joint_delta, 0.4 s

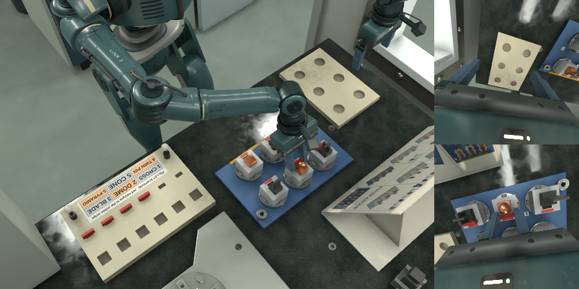R joints 86 9 -95 63 -107 76 -115, 607 -36 84, 28 -4 -96, -13 -99 1, 31. L joints 99 43 -96 71 96 -92 24, 563 302 184, 0 0 -100, -8 -100 0, 110. Torso joints 419. Base. Camera 887 -568 1085, -39 36 -85, 71 71 -2

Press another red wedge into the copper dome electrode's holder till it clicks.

R503501501504500502502469 L500501500502500501501500 B500500500
